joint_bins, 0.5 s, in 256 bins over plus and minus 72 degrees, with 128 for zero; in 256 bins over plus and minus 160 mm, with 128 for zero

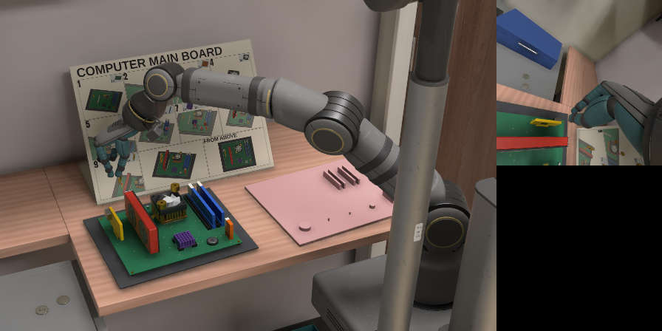R joints -65 42 -25 53 29 53 -22, 407 502 1032, 0 0 -100, 46 89 0, 0, tips 12 31 105, 14 45 106, 5 37 58. Torso joints 503. Base. Camera -859 780 1831, 78 -34 -52, -40 -92 1

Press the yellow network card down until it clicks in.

128 86 131 186 126 114 104 152 128 109 126 128 146 125 128 128 130 128 128 128 128
